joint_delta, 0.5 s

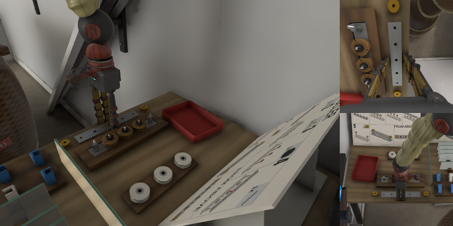R joints -29 12 46 103 0 19 -41, 410 213 21, -1 0 -100, -94 34 0, 45. Torso joints 262. Camera 790 -201 418, -32 76 -56, 91 42 5

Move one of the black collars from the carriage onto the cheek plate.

R501462480522500537499500
